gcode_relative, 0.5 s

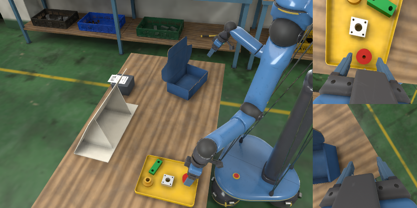R 502 -250 122, 42 -4 -91, -8 -100 0, 69. L 241 622 46, 23 6 -97, 26 -97 0, 74. Base. Camera 28 1171 1027, 40 -61 -69, -85 -52 -4

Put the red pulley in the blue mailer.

T2 G91 G1 X-0.3 Y0.5 Z-19.6
